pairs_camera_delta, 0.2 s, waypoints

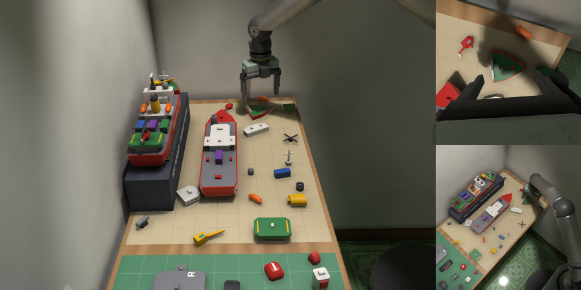R 143 -171 1289, 6 82 57, 95 -22 21, 103. Camera 649, -6 -83 -55

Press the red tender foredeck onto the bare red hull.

position x=+5 y=+5 z=+10 rotation rx=-1.0 ry=+3.4 rz=+2.7
